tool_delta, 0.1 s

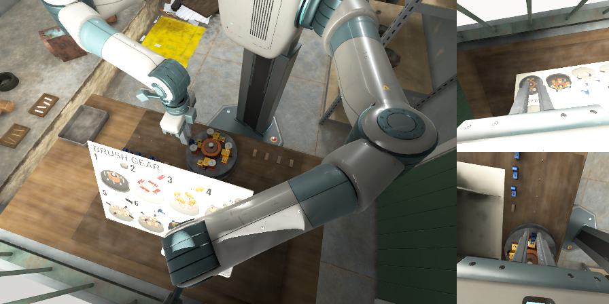R -119 621 347, 0 100 0, 29 0 96, 20. L -39 581 2, 0 100 0, -96 0 29, 20. Base. Camera 746, 3 90 43, 100 -3 0

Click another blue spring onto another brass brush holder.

R548471504500500500500 L500500500 B500500500
